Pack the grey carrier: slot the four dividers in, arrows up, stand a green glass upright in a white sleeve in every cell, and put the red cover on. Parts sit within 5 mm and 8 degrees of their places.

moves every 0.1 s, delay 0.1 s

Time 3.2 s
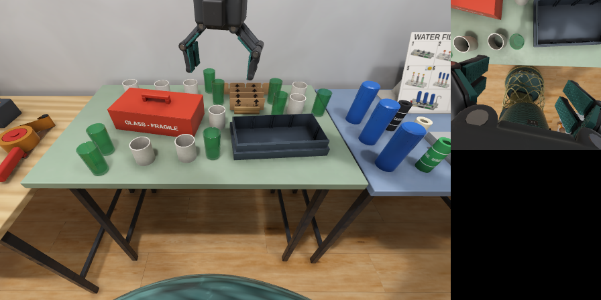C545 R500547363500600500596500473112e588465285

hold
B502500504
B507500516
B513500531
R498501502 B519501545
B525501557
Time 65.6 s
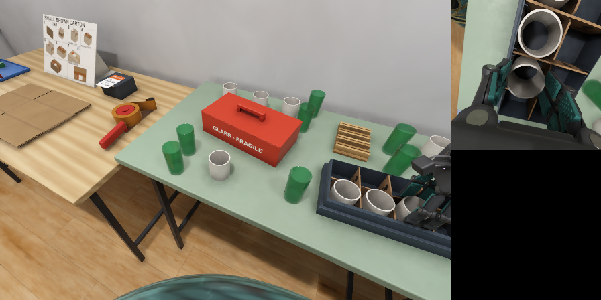C544 R605603315500600500540500592057e682547222

R500505500500500500504
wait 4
R499500500
hold
hold
hold
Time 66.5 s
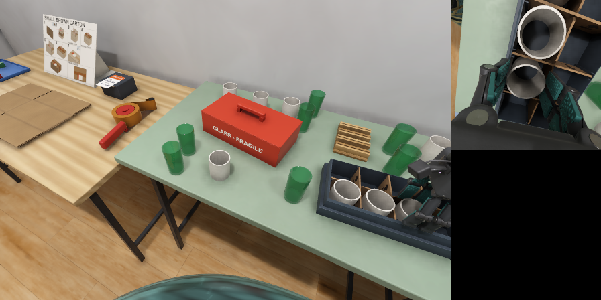C545 R605604315500600500540500592061e682547222

R500483500
R502467502
R508463510e498490502
R517469518e498493506
R527482528
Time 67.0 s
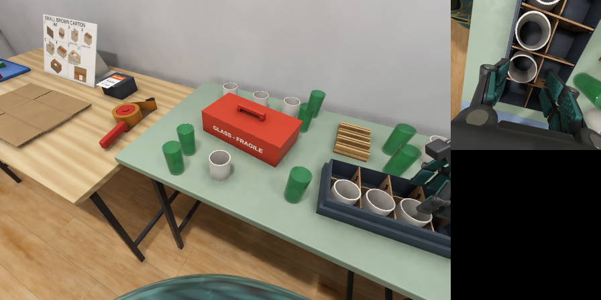C544 R610590319500600500540500592061e681544223

R533495534500500500503
R536503538500500500503
R538505539500500499506
R539506540
R538506540501500499506e498497519
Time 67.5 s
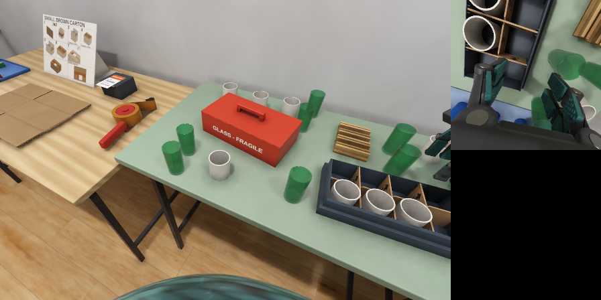C545 R630590339499600499540501592069e680540230

R538506540e498498520
R539506540e497496522
R538506540
R537506539
R535506536
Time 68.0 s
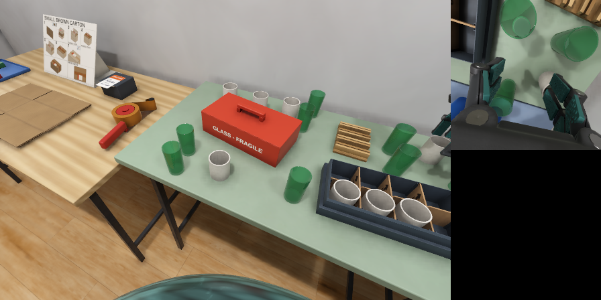C545 R651593360499600499540501592076e678538243

R531505532501500499503e495498523
R523504524
R515503515
R507501507
hold
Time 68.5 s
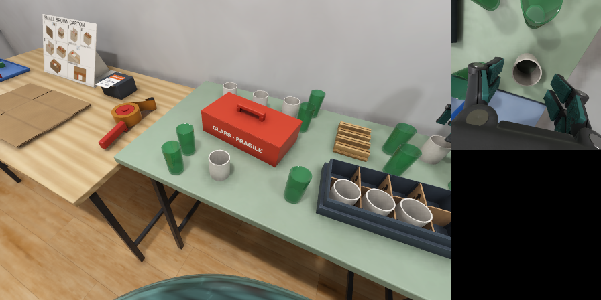C545 R662595371500600500540500592079e676536252

hold
hold
R499510500
R499520500
R499524500
R499521500500500500479
